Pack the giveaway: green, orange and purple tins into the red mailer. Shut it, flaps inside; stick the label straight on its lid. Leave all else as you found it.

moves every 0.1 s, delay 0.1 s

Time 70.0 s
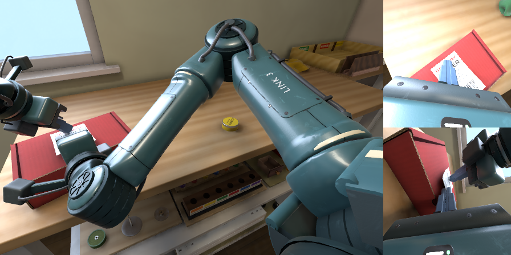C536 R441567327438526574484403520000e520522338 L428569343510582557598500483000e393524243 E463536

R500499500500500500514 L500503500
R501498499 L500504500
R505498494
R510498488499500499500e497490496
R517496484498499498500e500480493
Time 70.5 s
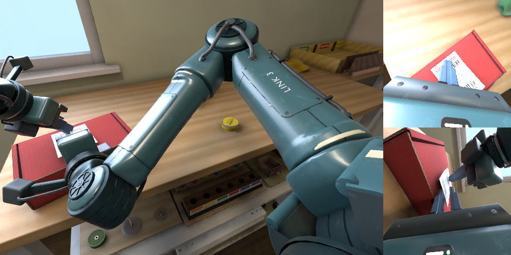C536 R442566326438526574484403520014e520522338 L429569343510582556598500482000e393524243 E463536

R522493488496500496540e511481497 L498503501
R526489502492501493540e534484504 L498498501
R528483513488501490537e555484507 L499492499
R528481517487500489500e563486504 L507489491
R527482515487500490500e558490500 L515491483
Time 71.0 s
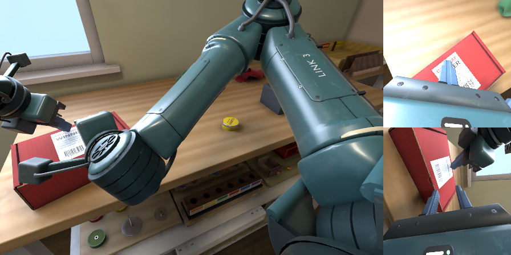C536 R455560326443543570472410533046e533512338 L429567342510582556598500483000e394523243 E463536

R520486510490500492500 L514500483
R513491507494500495500 L510507488
R506496504497500497500 L505512494
L502511498
L500507500
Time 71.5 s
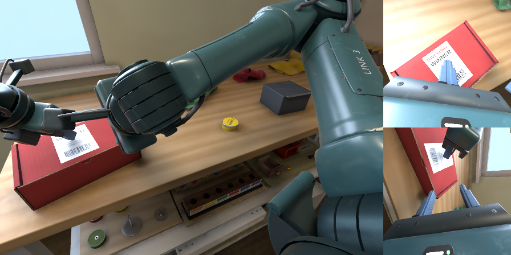C536 R463555330448558563463418544060e553510337 L434569336510582556598500483000e392522240 E463536

L500502500
L499497500
L501491498
L509488490
L516491482
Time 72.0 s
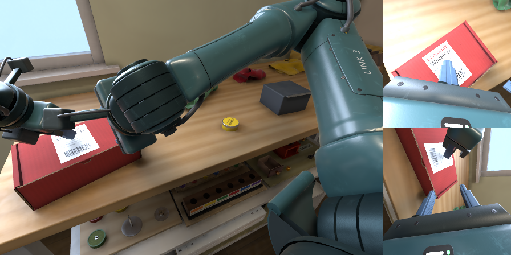C536 R463555330448558563463418544060e553510337 L435567335510582556599500483000e392521239 E463536

L515500483
L510508488
L505512494
L502512498
L500508500
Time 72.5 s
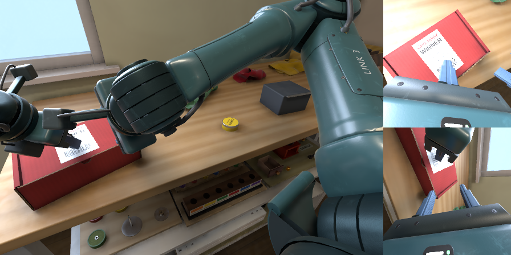C536 R463555330448558563463418544060e553510337 L440569329510582556599500483000e391520237 E463536

L500502500
L500495500
L498485499500500500540e502491497
L488472496500500500540e498487488
L475464491500500500540
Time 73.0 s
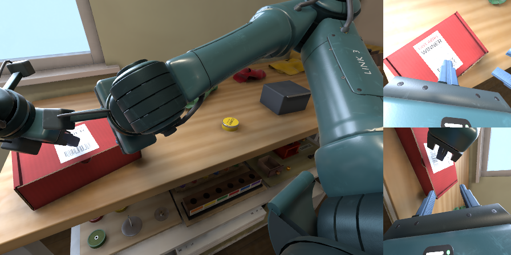C536 R463555330448558563463418544060e552510337 L438563328510582556599500483008e391517235 E463536

L466465487500500500540
L463471486500500500540
L470479489500500500534
L481487492
L491494497
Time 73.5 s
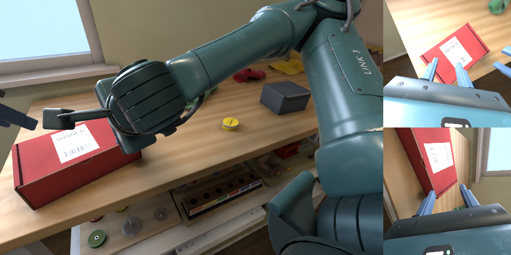C536 R463555330448558563463418544060e553510337 L423549322510582557598500482053e386515223 E463536

L496498499
hold
L500500500
hold
hold
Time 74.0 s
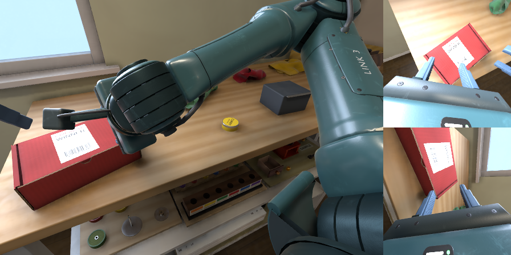C536 R463555330448558563463418544060e553510337 L421549321510582557598500483060e386515223 E463536

hold
hold
hold
hold
hold
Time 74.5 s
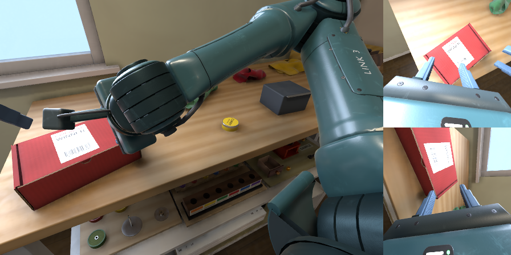C536 R463555330448558563463418544060e553510337 L421549321510582557598500483060e386515223 E463536

done
